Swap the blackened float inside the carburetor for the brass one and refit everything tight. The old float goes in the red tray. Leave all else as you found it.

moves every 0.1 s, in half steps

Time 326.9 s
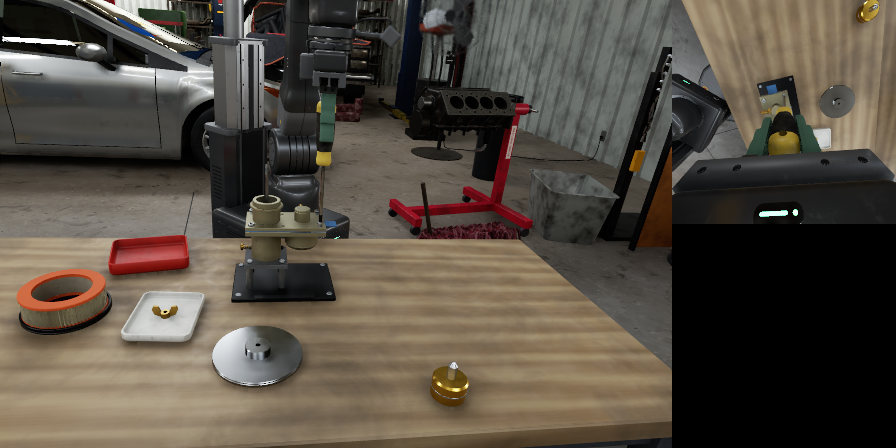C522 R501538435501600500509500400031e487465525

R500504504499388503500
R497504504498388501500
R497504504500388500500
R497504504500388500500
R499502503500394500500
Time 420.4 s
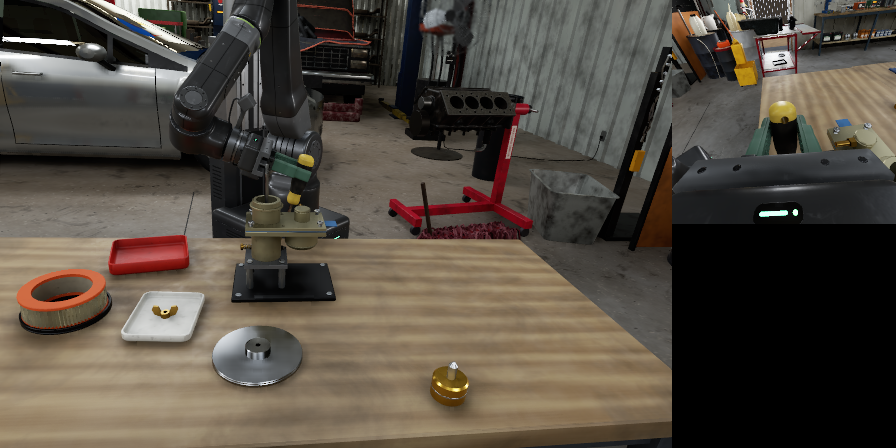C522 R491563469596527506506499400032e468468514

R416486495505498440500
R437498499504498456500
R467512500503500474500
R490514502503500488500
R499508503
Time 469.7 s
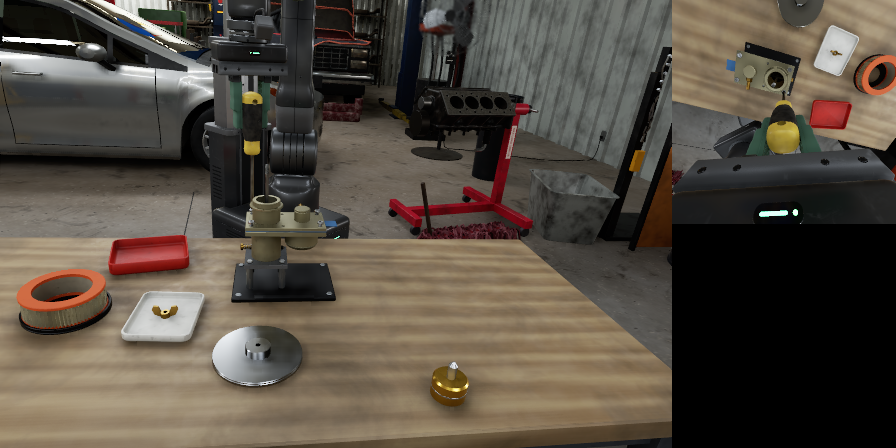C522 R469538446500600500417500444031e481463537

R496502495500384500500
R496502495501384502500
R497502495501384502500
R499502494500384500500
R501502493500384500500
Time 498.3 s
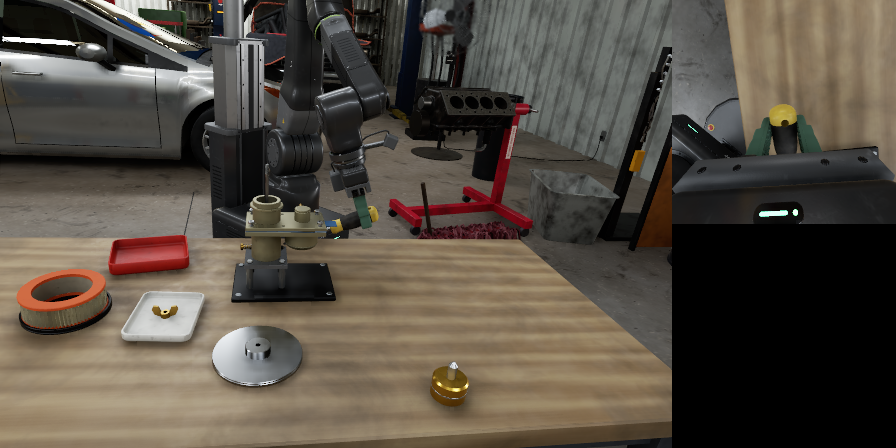C522 R523586472537593504509500400032e486464533

R456414496508500437500
R449424495506498438500
R439436493506498438500
R428446492508500437500
R418456490509500434500
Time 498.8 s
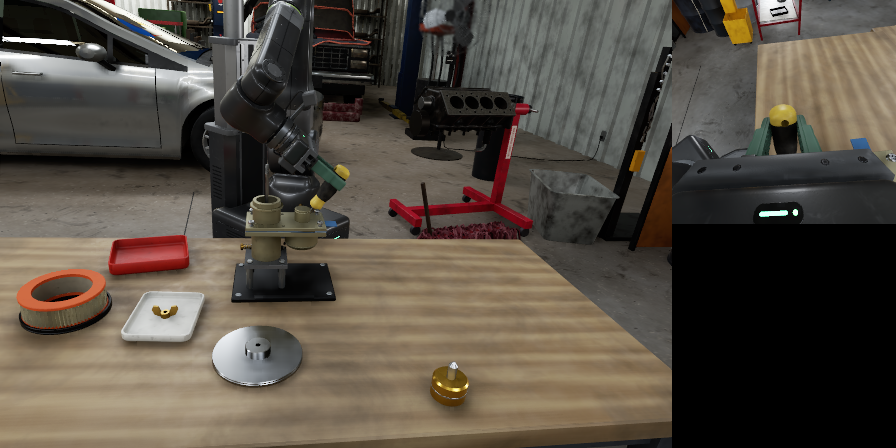C522 R508566471582557507509499400032e478464528

R410464492509498430500
R408474493508498432500
R412486493507500439500
R434498496505500455500
R462510500505498473500
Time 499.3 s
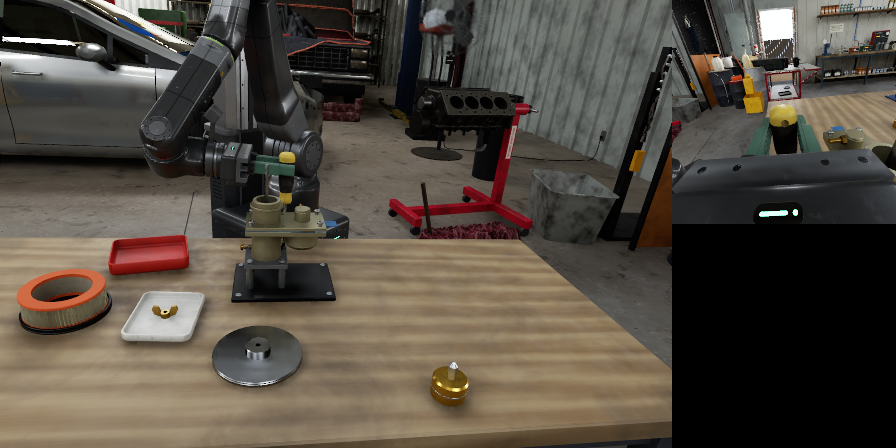C522 R485561468600505509509499400032e456476500

R486512502503498488500
R496508502
hold
hold
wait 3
R504500503
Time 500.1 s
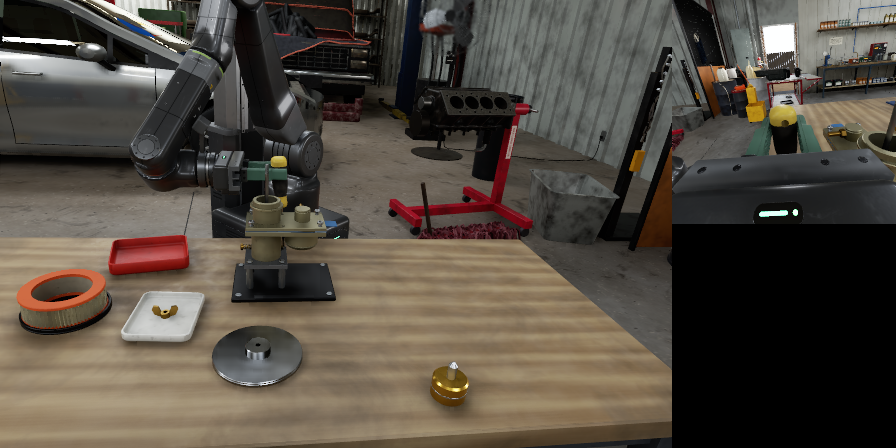C522 R483562468600499510510500400032e452479495

hold
hold
hold
R507508501499500503507
R512516501499500507500
R510514502500500518500
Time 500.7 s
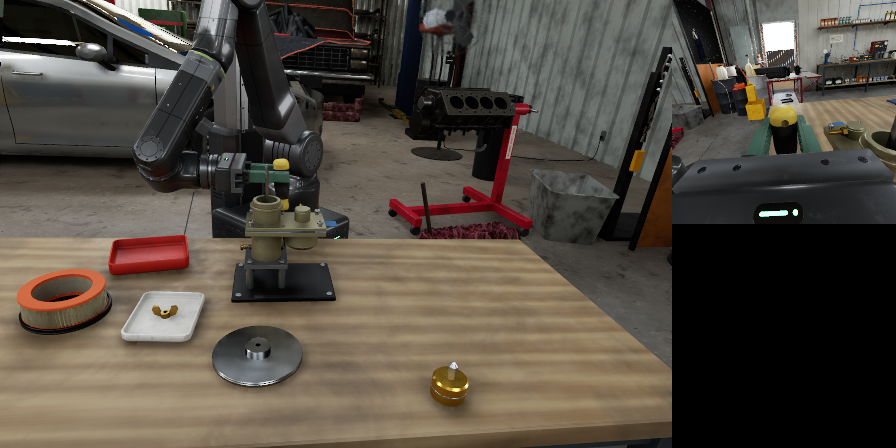C522 R484564468600501510510500400032e453479495

R503512501498500529500
R498512501495500542507
R496512500494500549500
R493510499493500552500
R488508499495500551507
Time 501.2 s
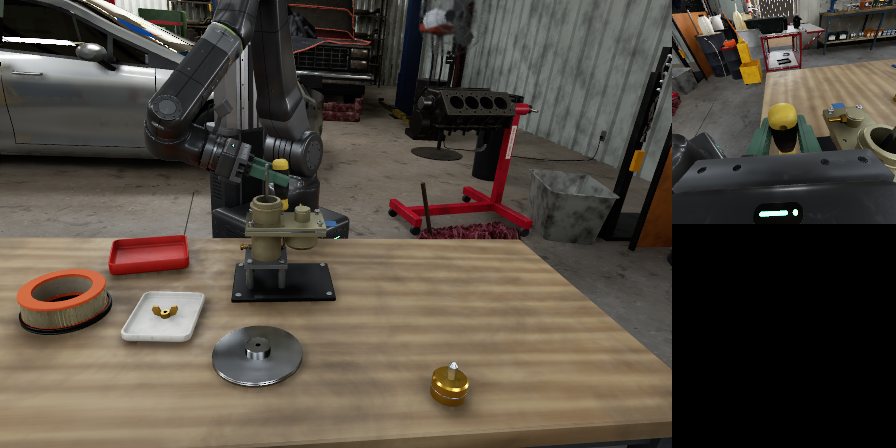C522 R483566468594532509510500400032e463470509

R485508501495500551500
R484508499493500552500
R484506499493500552500
R485506501495500551500
R485508501495500551500
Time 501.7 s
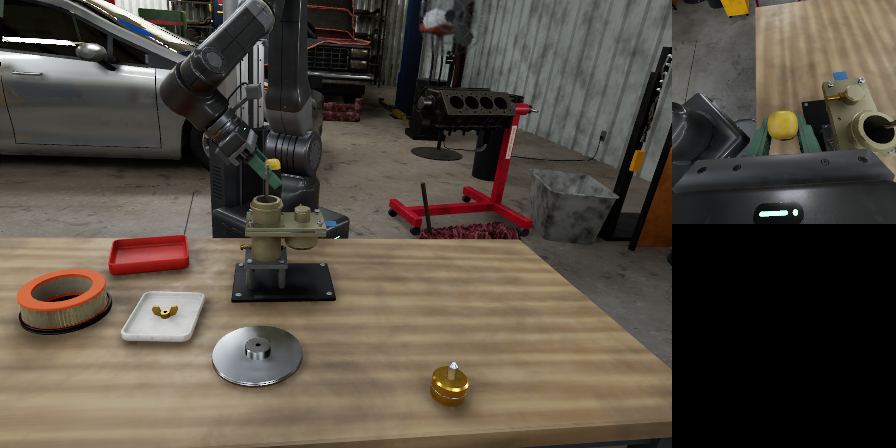C522 R479568468566575507510500401032e475465527

R485508501495500551500
R487506500495500551500
R491504500494500549500
R496502500495500540500
R497502499495500531500
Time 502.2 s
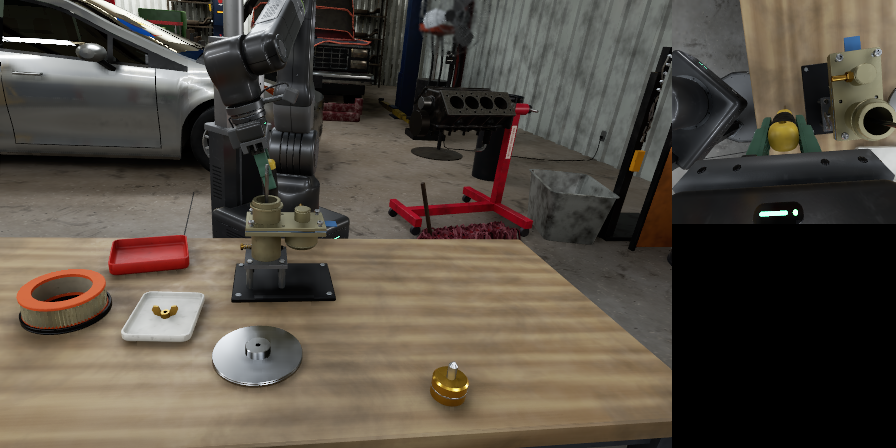C522 R475570468528596503510500400032e480463541

R497502499497500517500
R500500500
hold
hold
R500502500500500509500
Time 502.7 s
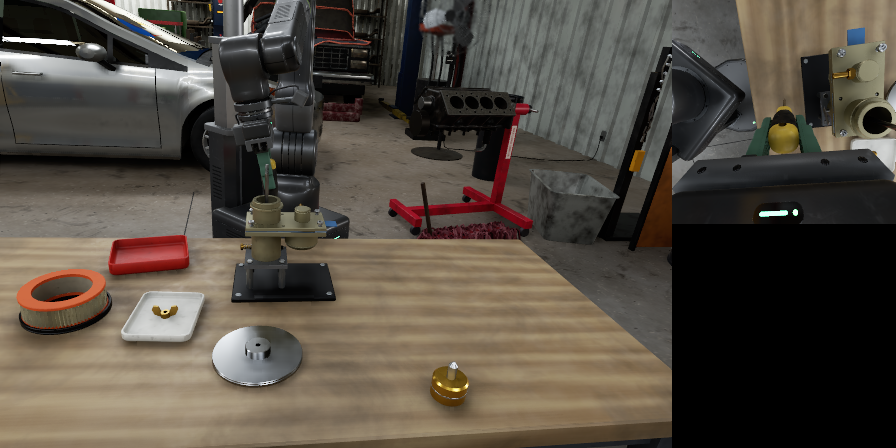C522 R475570468520598502510500400032e481463543

R498502501500500518500
R500500500498500514500
R501500502
hold
hold
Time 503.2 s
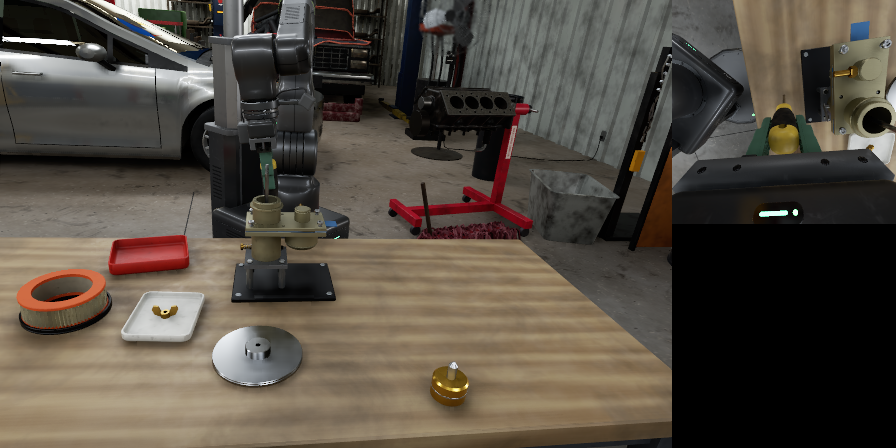C522 R475570468513599501510500400032e481463545

hold
hold
R501502502
R499502503
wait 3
R501478502503520501490
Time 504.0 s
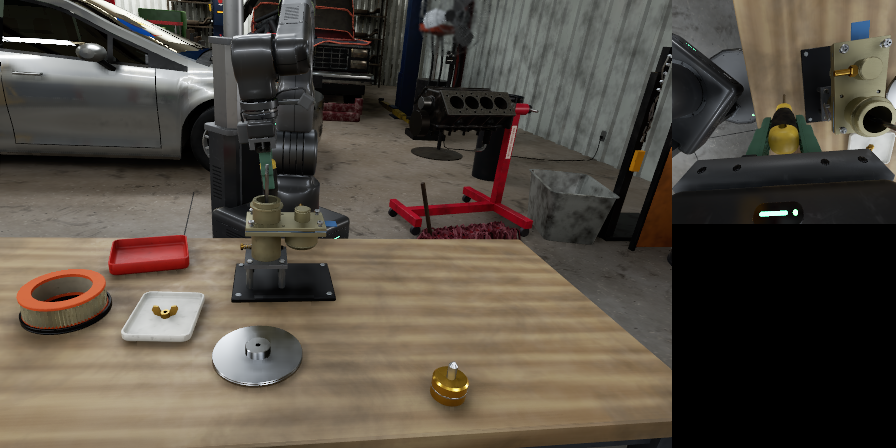C522 R475570468513599501508500400032e481463545

R500452504504542500500
R500424509504574500500
R502410510506600499500
R507402510506612499500
R510400506509616500500
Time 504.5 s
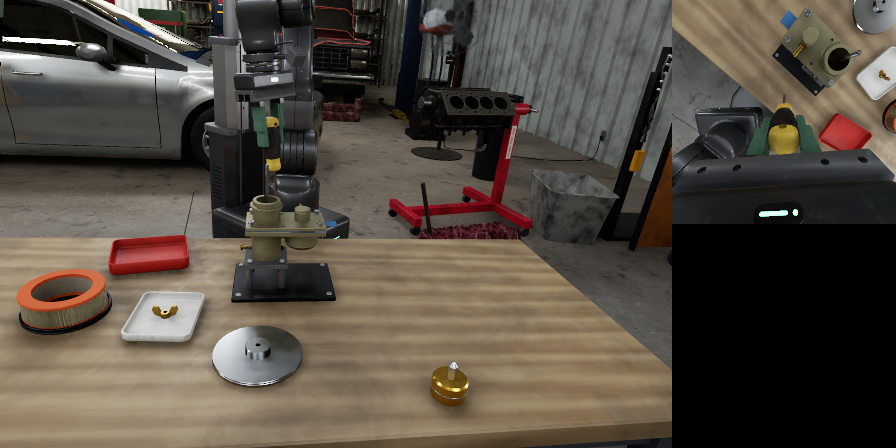C522 R475547470511599496433505426031e480464559

R511402499510618502500
R511408490511618504500
R512414479512618506500
R511422466512618506500
R507432455509618505500
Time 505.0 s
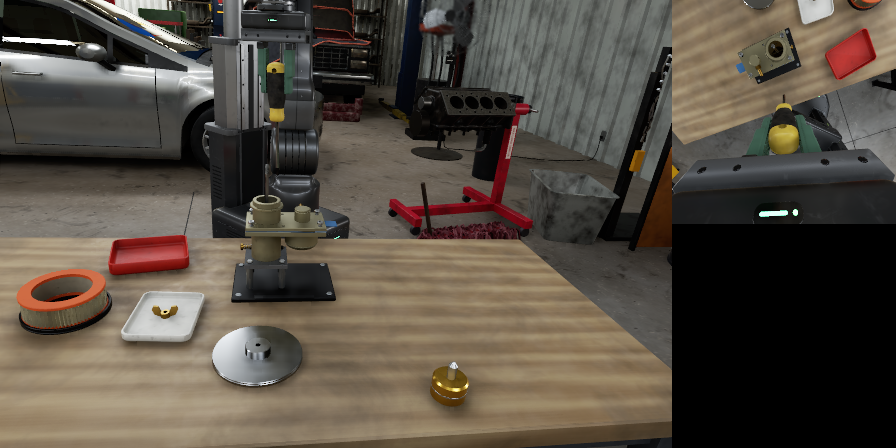C522 R478524465502600498404503527031e478464560

R501440446508618503500
R494448441505618502500
R489458434503618501500
R487466425500618500500
R484474419498618501500
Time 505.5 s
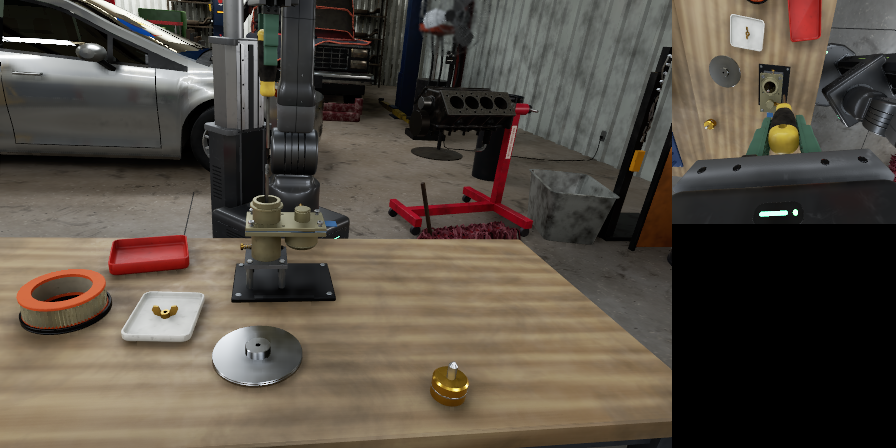C522 R475512447501600500480500598031e481463541

R483488417498618501500
R486502423498620501500
R489530443500618500500
R494558468500616500500
R497578488498608501500
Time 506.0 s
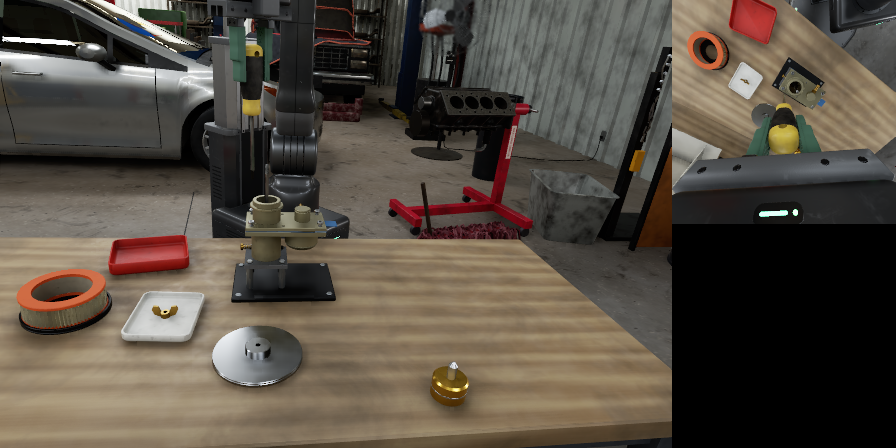C522 R472520431500600500577499563031e482465523

R500586500498590501500
R503574505498554501500
R502554504
R502528504
R501508502500500500500
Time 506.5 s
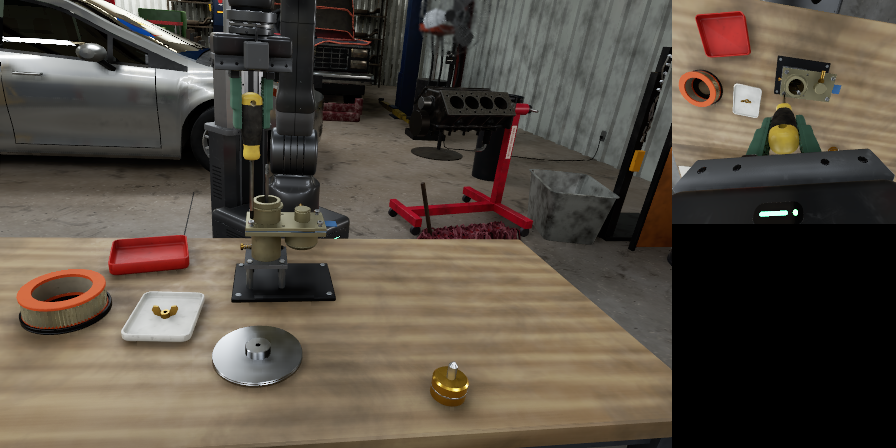C522 R472535431500600500594500535031e482465523

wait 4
R502496504
hold
hold
hold
R499500503
